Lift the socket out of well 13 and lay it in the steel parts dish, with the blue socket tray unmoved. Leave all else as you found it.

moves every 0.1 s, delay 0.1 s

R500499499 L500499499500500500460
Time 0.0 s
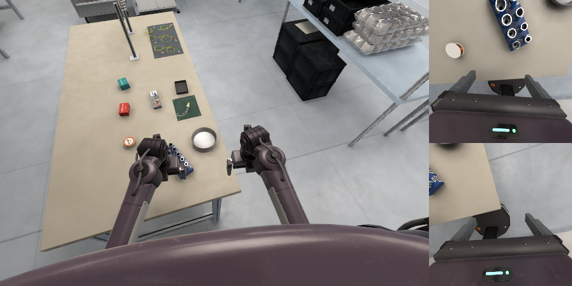C558 R527674327500600500599500512110e552623240 L455678321500600500599500512110e441623231

L500498505500501500460
L500496515500502500460
L499494527500504500500
L499491537500506500460
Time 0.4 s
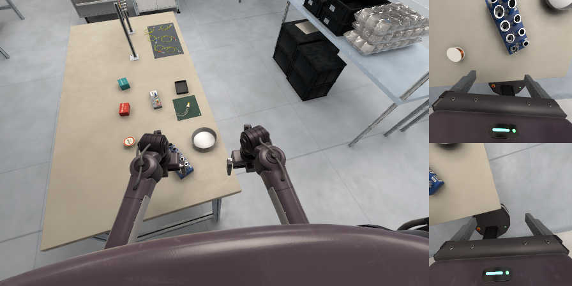C558 R527674327500600500599500512110e552623240 L455677328500600500600500509093e442623238

L499489542501507500460
R500500499 L499487542501507500460
L499485541500507500461
L498483541500507500500
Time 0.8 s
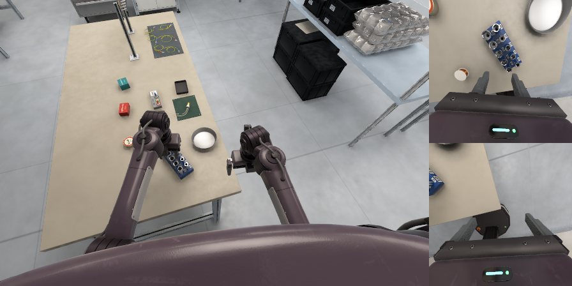C558 R527674326500600500599500512110e552623239 L454672344500600500600500499043e444620251

L499483536501506500500
L499484529501505500500
L499487520501504500500
L500490512501503500500
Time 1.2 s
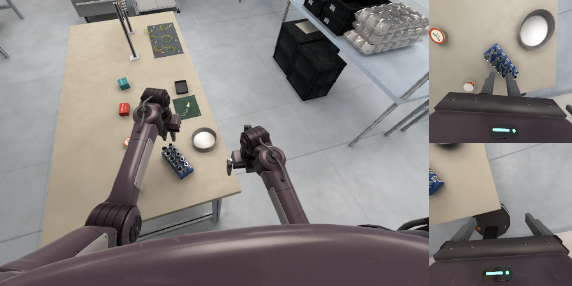C558 R527674326500600500599500512110e552623239 L454666359500600500600500490025e445613267

L500493505
hold
L499499499
hold
hold
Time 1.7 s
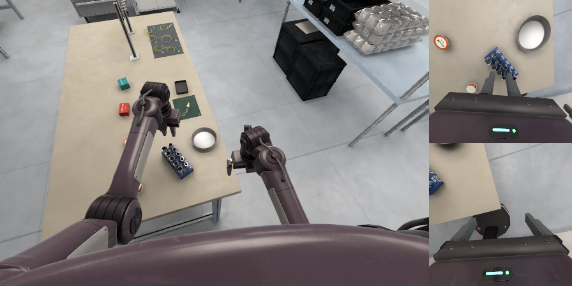C558 R527674326500600500599500512110e552623239 L454664362500600500599500489025e445610271

hold
hold
L500499498
hold
L499499498
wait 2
R500500499 L500500498
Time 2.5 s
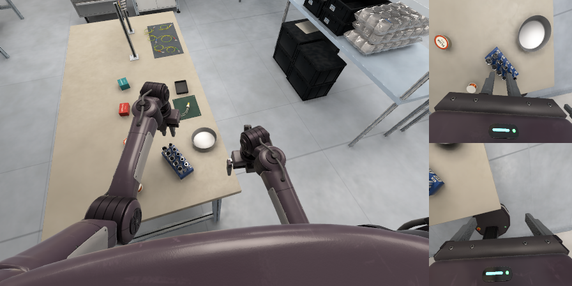C558 R527674326500600500599500512110e552623239 L454664362500600500599500489025e445611271

R500504499e499505503 L500504498e500503503
R500512499e499513503 L500512499e500510503
R500519499e500519502 L500519499e500516503
R500524499e500521502 L500524499e500518503
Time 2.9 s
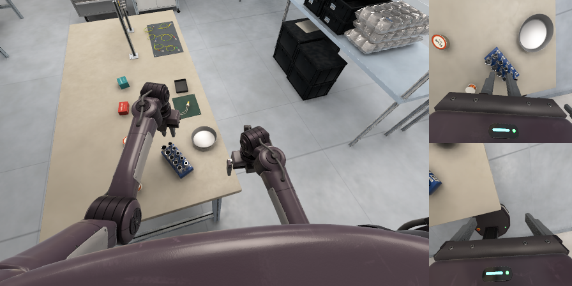C558 R527675326500600500599500512110e552623239 L454664362500600500599500489025e445611271

R500523499e500520502 L500523499e500518503
R500520499e500520502 L500519499e501518503
R500518499e499520502 L500518499e501518503
R500518499e499520502 L500519498e500518503
